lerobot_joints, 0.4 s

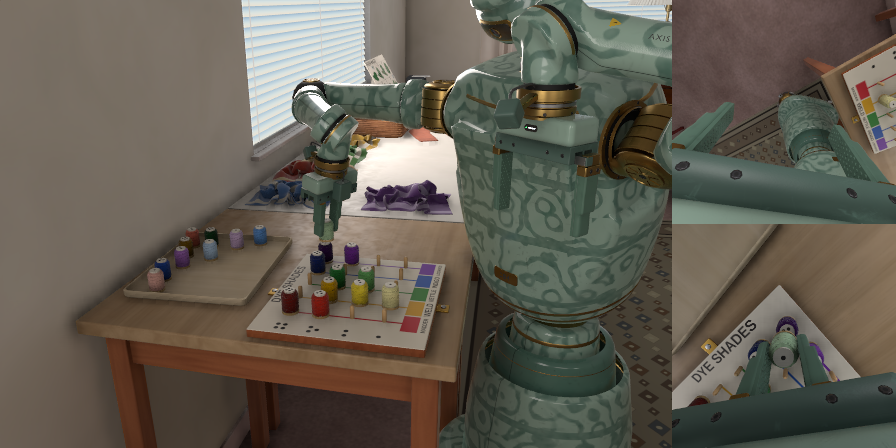R joints 109 59 -95 135 -135 117 -68, 411 -256 96, 4 -16 -99, -97 -24 0, 30. L joints 148 62 -104 123 163 -124 105, 406 271 276, 0 0 -100, 0 -100 0, 110. Torso joints 189. Base. Camera 968 746 524, -47 -81 -35, -86 51 -3
{"right_j1.pos": 108.5, "right_j2.pos": 59.1, "right_j3.pos": -95.0, "right_j4.pos": 134.6, "right_j5.pos": -134.6, "right_j6.pos": 117.2, "right_j7.pos": -68.0, "right_grip.pos": 27, "left_j1.pos": 148.4, "left_j2.pos": 62.1, "left_j3.pos": -103.6, "left_j4.pos": 122.9, "left_j5.pos": 163.3, "left_j6.pos": -124.4, "left_j7.pos": 104.7, "left_grip.pos": 100, "t1.pos": 188.8, "forward.pos": 0.0, "left.pos": 0.0, "turn_left.pos": 0.0}

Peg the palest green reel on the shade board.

{"right_j1.pos": 105.4, "right_j2.pos": 39.2, "right_j3.pos": -91.7, "right_j4.pos": 133.7, "right_j5.pos": -134.3, "right_j6.pos": 120.7, "right_j7.pos": -50.9, "right_grip.pos": 23, "left_j1.pos": 148.4, "left_j2.pos": 62.2, "left_j3.pos": -103.6, "left_j4.pos": 123.0, "left_j5.pos": 163.3, "left_j6.pos": -124.4, "left_j7.pos": 104.7, "left_grip.pos": 100, "t1.pos": 188.8, "forward.pos": 0.0, "left.pos": 0.0, "turn_left.pos": 0.0}
